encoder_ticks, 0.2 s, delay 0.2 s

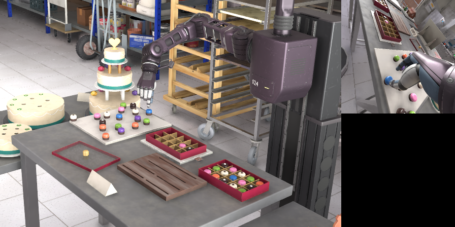R joints 75 98 -90 113 113 -46 -47, 362 -353 62, 0 1 -100, 66 75 0, 19, tips 12 18 104, 13 61 106, 6 37 62, -8 33 55, -18 33 50. Torso joints 644. Base. Camera 1372 1408 828, -49 -79 -37, -85 52 3
2904,3161,1020,3331,3334,1520,1517,19,12,18,104,13,61,106,6,37,62,-8,33,55,-18,33,50,644,0,0,2048

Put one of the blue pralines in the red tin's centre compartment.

2899,3161,1012,3318,3344,1524,1494,18,13,18,105,13,60,106,6,37,62,-8,33,55,-17,33,50,644,0,0,2048
